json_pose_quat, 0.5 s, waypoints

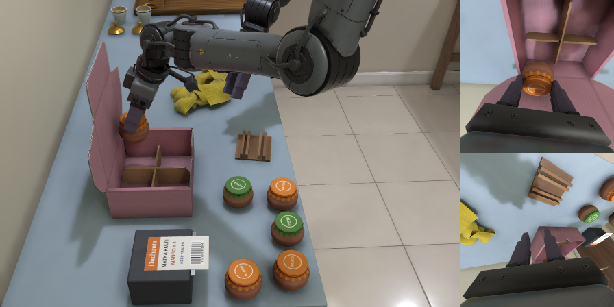R 292 -110 138, 26 41 -87, -62 77 18, 30. L 487 71 159, 38 1 -92, -4 100 0, 55. Base. Camera 147 880 754, 12 -77 -63, -99 -16 1
{"right": {"position": [0.292, -0.110, 0.138], "rotation": [0.196, -0.302, 0.919, 0.160], "gripper": 0.030}, "left": {"position": [0.487, 0.071, 0.159], "rotation": [0.194, -0.020, 0.981, 0.003], "gripper": 0.055}, "base": [0.000, 0.000, 0.000]}

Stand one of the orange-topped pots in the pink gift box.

{"right": {"position": [0.292, -0.110, 0.139]}, "left": {"position": [0.487, 0.072, 0.113], "rotation": [0.194, -0.016, 0.981, 0.003], "gripper": 0.050}}
